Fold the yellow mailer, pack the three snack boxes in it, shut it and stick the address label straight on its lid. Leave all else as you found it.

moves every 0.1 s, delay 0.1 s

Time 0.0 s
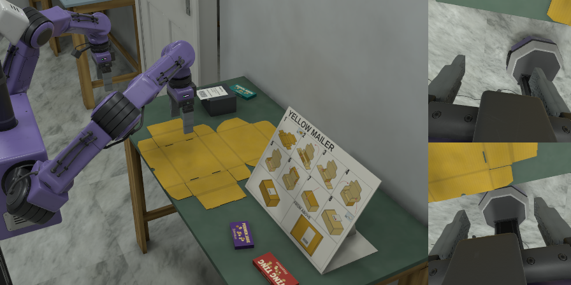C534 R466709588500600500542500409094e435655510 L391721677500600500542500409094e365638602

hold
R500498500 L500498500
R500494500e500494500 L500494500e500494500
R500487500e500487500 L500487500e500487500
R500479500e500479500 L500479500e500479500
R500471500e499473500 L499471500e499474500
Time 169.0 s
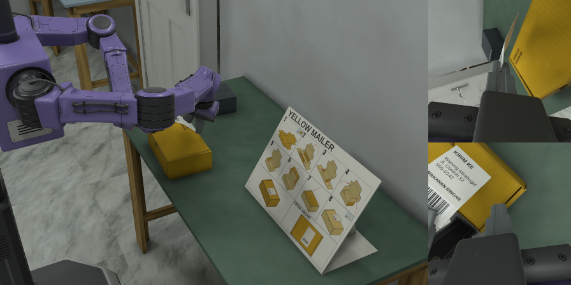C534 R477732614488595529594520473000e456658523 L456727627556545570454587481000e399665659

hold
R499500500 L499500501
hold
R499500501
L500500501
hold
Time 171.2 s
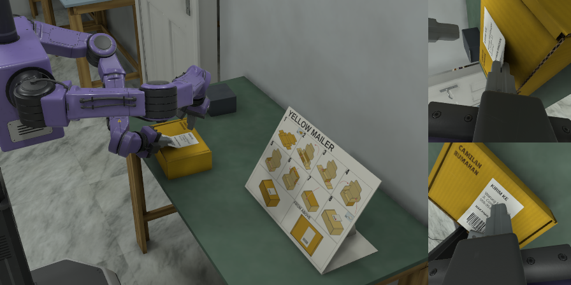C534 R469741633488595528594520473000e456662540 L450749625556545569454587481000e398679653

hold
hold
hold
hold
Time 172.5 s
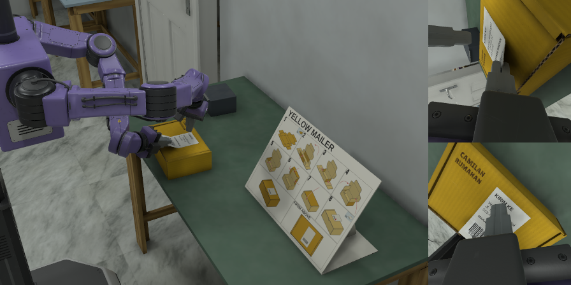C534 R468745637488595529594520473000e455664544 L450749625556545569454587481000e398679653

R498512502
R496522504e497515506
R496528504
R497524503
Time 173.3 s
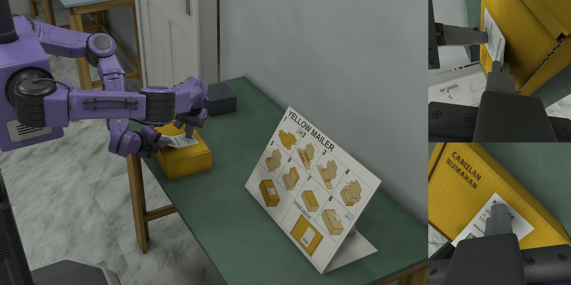C534 R468752638488595529594520473000e454669547 L450749625556545570454587481000e398679653

hold
hold
hold
hold
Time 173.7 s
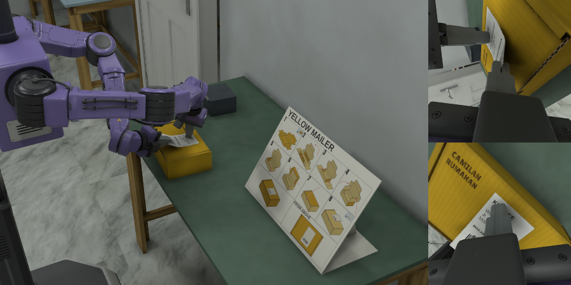C534 R468752638489595529594519473000e454669547 L450748625556545570454587481000e398678653

R500505500 L502500501500500500513
L500498499
R500504500 L491492493
L480485488e502493500
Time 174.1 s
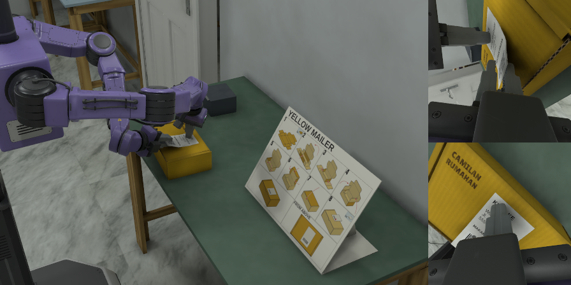C534 R467752638488595529594520473000e454669547 L450748625556545570454587481013e398678654

L470480493e502487507
R500503500 L464477505e501482517
R500497500 L463477517500500500500e501472522
R497492499 L461477524e503459516
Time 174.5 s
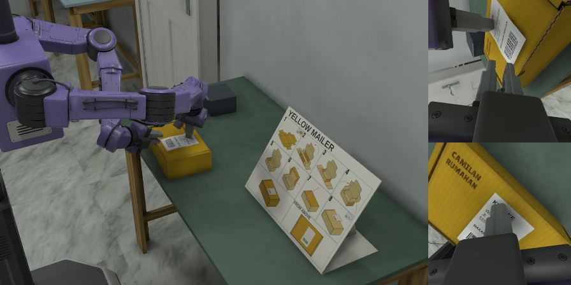C534 R467752638488595529594520473000e454669547 L442742623556545569454587481013e398675655

R483491493 L461478528
R469494487 L462479527e502452509
R469503486 L471484521e500463505
R478510490 L482490513e500476502
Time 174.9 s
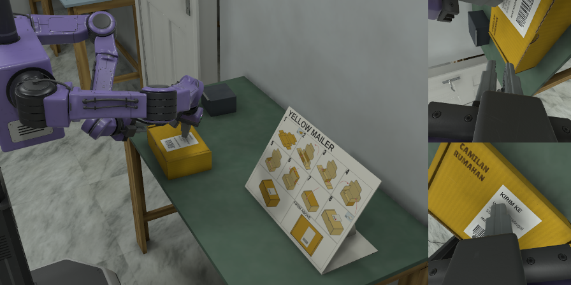C534 R463750636488595529594520473000e455667544 L431736631557546569454587481013e399663660

R490512496
hold
hold
R500503500
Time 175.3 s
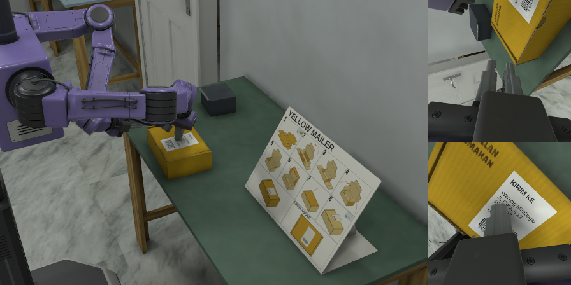C534 R459752634488595529594520473000e455666542 L428734633556545569454587481013e399657661

R500497500
R497492498
R483491492e502493490
R469494486e502492485
R469503486
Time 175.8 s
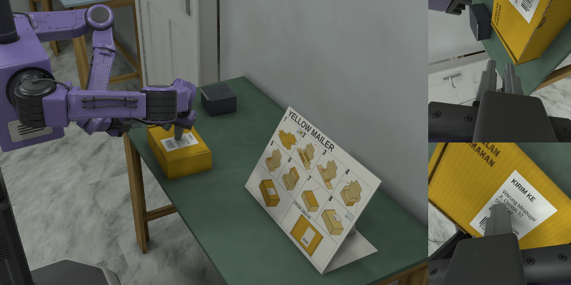C534 R458751634488595529594520473000e456665541 L428734633556545569454587481013e399657661

R478511491
R490512496
hold
hold
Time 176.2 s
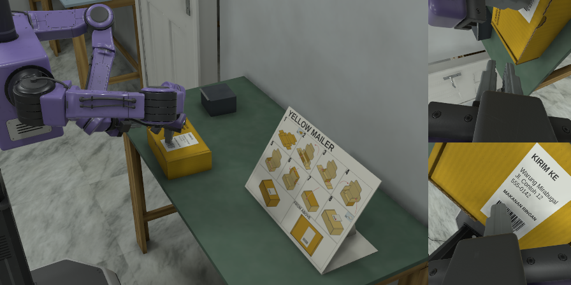C534 R450753630489595529594519473000e456665539 L428734633556545569454587481013e399657660

R499502500
R499492500
R499482500
R499480500
hold
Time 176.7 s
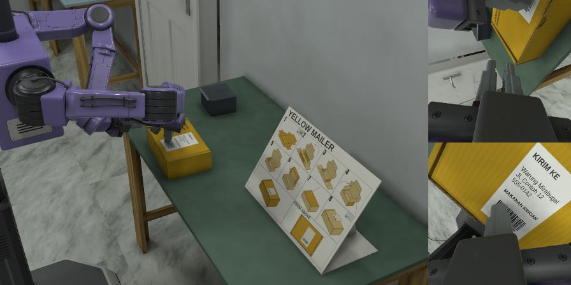C534 R450751630488595529594520473000e456664538 L428734633556545569454587481013e399657660

R500493500
hold
hold
hold
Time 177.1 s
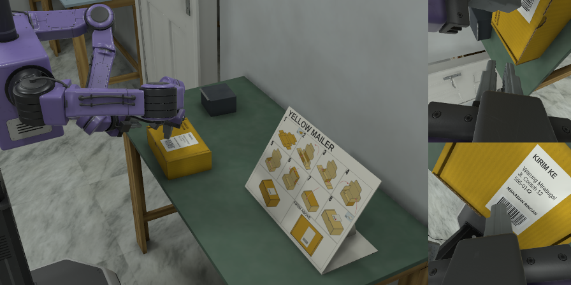C534 R450748630488595529594520473000e456661538 L428734633556545569454587481013e399657660

R498488493500500500540e502495490 L490495506500500500540
R496476485500500500540e502489480 L479490512500500500540
R494465477500500500540 L469486518500500500540
R493461474500500500523 L467484519500500500511
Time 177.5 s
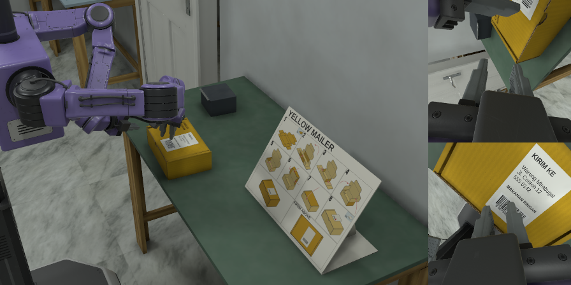C534 R450745629488595529594520473037e456660536 L426733634556545569454587480049e399655661

R493460473 L474488515
R493462475
R495472481
hold
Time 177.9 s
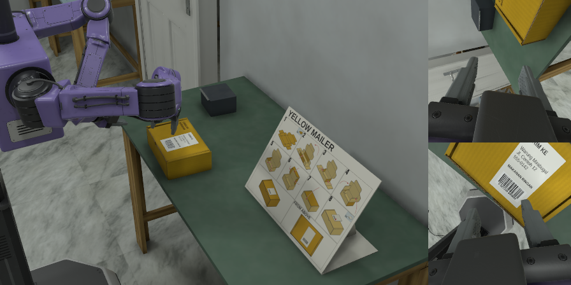C534 R448733621489595529594519473060e456653526 L417729639556546569454587480060e398648663

hold
hold
hold
hold
